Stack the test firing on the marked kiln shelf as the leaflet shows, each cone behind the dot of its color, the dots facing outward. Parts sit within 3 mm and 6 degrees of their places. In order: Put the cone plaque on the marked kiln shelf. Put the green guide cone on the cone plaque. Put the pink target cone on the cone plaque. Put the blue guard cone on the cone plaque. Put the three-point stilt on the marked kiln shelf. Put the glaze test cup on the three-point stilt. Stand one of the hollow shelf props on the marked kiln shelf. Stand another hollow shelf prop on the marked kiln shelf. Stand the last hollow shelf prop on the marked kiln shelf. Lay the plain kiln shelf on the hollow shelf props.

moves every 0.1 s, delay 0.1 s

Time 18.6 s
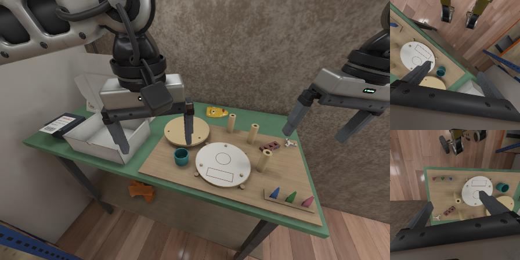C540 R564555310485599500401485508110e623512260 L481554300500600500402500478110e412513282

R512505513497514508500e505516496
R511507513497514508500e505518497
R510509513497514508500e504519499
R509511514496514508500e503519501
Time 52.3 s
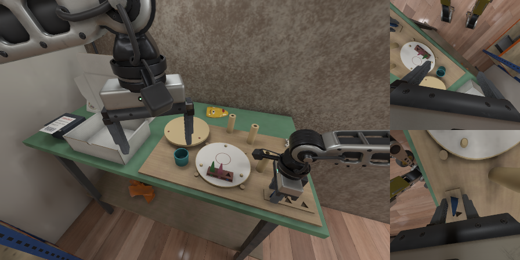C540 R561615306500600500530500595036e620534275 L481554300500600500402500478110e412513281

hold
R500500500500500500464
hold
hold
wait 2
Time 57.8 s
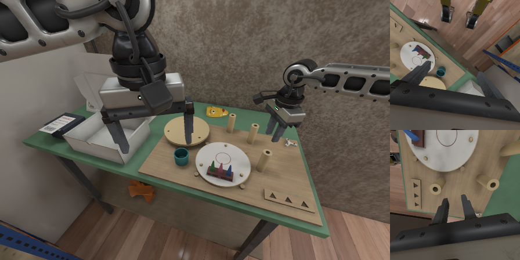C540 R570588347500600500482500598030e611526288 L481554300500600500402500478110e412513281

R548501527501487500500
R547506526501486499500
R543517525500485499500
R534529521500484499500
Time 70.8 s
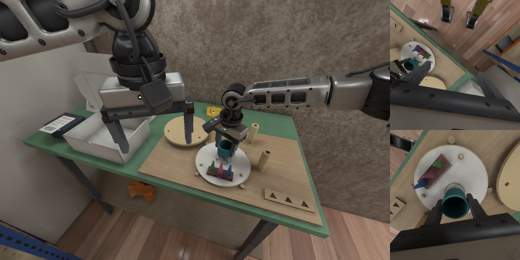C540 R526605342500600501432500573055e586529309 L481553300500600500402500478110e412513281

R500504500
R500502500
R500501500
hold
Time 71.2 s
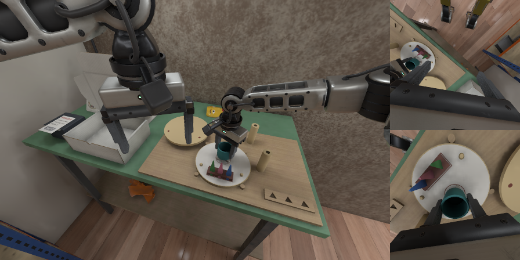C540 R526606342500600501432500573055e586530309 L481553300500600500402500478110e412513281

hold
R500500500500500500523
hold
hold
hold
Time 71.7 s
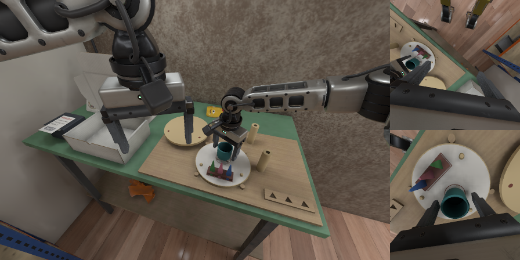C540 R526606342500600501432500573078e586530309 L481553300500600500402500478110e412513281

R500496500
R500488500
R500479501500504500500e502487498
R501473503500513501500
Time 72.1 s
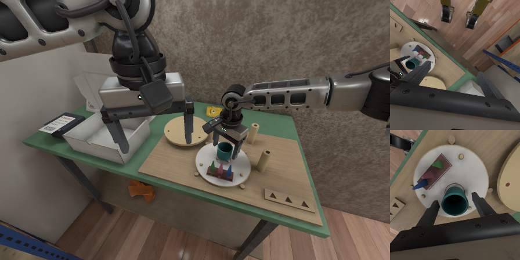C540 R526603342500600501432499573078e587529308 L481553300500600500402500478110e412513281

R503474511501524502500
R507479524502535504500
R512484536502539504500
R515486545502537504500
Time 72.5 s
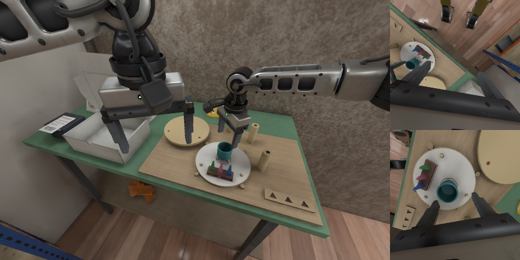C540 R529592352496600504473495596078e588524307 L481553300500600500402500478110e412513281

R515488549501533504500
R516489550501530504500
R516490550501531504500
R516492550501535505500
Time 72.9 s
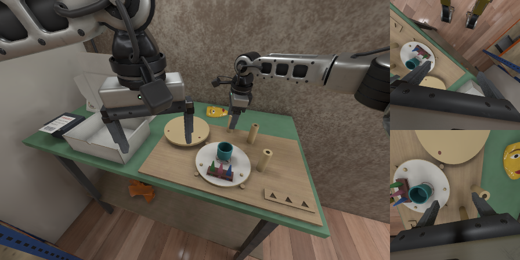C540 R536587373493599507521495598078e581525311 L481553300500600500402500478110e412513281

R513495543500538506500
R509500531500539507500
R505506518500531505500
R502510508501518503500
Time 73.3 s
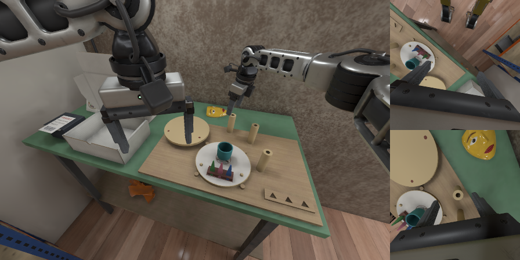C540 R540587387489599511568500573078e573528314 L481553300500600500402500478110e412513281

R500509502501507501500
R501505500
R500501500500500500500
hold
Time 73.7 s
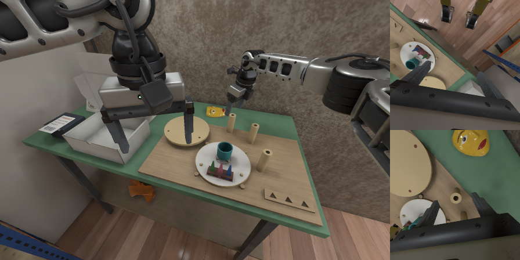C540 R540589387488599513573500568078e573529314 L481553300500600500402500478110e412513281

hold
hold
R500506500500500500476
R500513501
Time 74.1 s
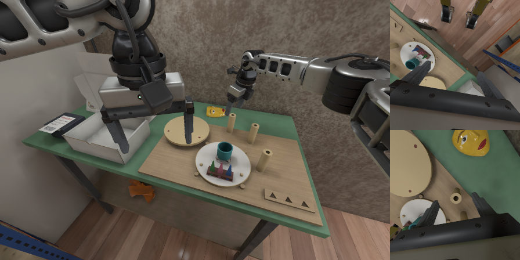C540 R540590387488599512573500569066e573529314 L481553300500600500402500478110e412513281

R500521501
R500525501e497509501
R500522500
R500516500
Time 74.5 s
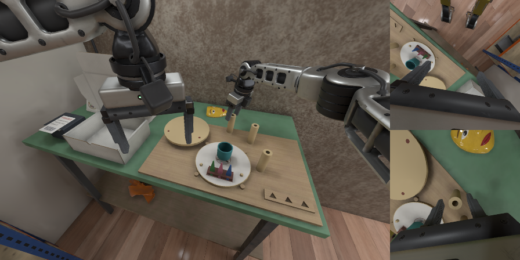C540 R540600388488599512573500568054e571533314 L481554300500600500402500478110e412513281

R500508500
hold
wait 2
R500500500
R500500500500500500460
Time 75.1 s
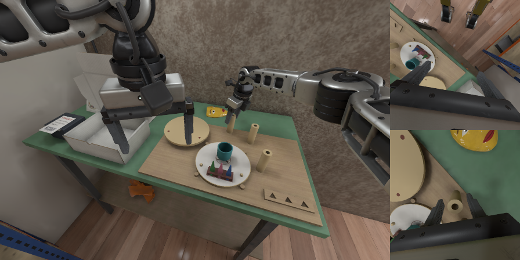C540 R540602388488599512573500569054e571534314 L481554300500600500402500478110e412513281

R500500500500500500460
R500500500500500500461
hold
R500496500
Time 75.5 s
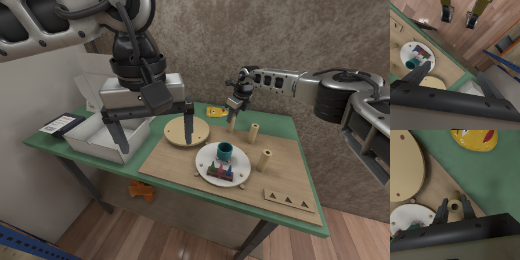C540 R540602388488599512573500568029e571534314 L481554300500600500402500478110e412513281

R500489500
R499477499
R497464496
R494455491
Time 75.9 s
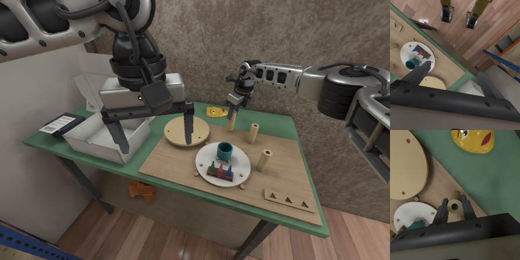C540 R539595387488599513573500569029e572532314 L481554300500600500402500478110e412513281

R489455483
R482464474
R476476465
R472488459
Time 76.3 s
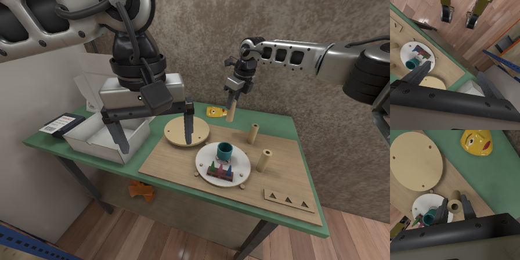C540 R534578379488598513573500568029e578522311 L481554300500600500402500478110e412513281

R471496457e512488492
R471499457
R470500457
R470501457
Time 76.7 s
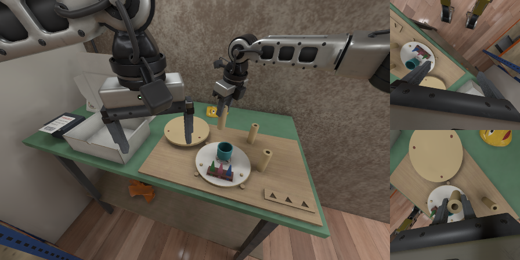C540 R520576358488598513573500568029e584516308 L481553300500600500402500478110e412513281

R470502457
R471507458
R473515461
R479526468
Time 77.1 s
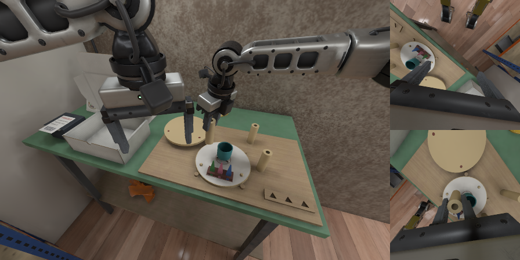C540 R508579340488598513573500568029e581515309 L481553300500600500402500478110e412513281

R486534480e491508506
R493533490
R497524496
R499514499
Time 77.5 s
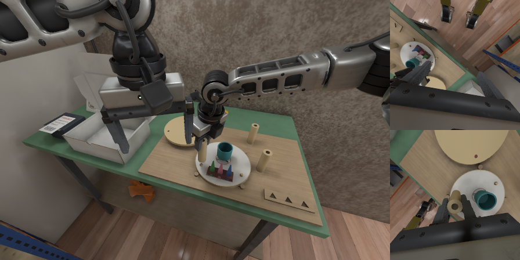C540 R504592334488599513573500568029e578519311 L481554300500600500402500478110e412513281

hold
hold
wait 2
R501500500
hold
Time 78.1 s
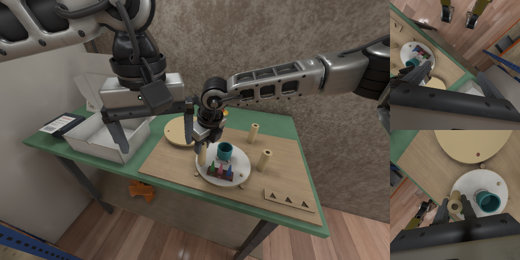C540 R504593334488599512573500569029e578519311 L481554300500600500402500478110e412513281

R500500500
hold
R499502500
R500505500
R500507501
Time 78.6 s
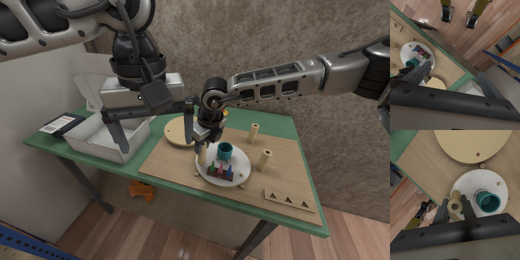C540 R504594334488599512573500569029e578520311 L481554300500600500402500478110e412513281

R500507501
R500507500
R500506500
R500505500
